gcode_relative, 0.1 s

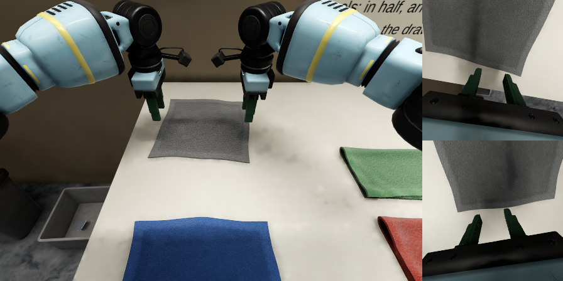R 650 -97 890, -1 1 -100, 100 -1 -1, 45. L 654 142 891, 0 0 -100, -100 2 0, 44. Base. Head 0 46. Camera 223 0 1218, 70 0 -72, 0 -100 0

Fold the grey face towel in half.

T1 G91 G1 X3.0 Y0.2 Z-3.8 A0.0 B0.0 C-0.8 S45.1
T2 G91 G1 X5.3 Y-1.6 Z-3.8 A-0.1 B0.0 C-0.9 S43.7
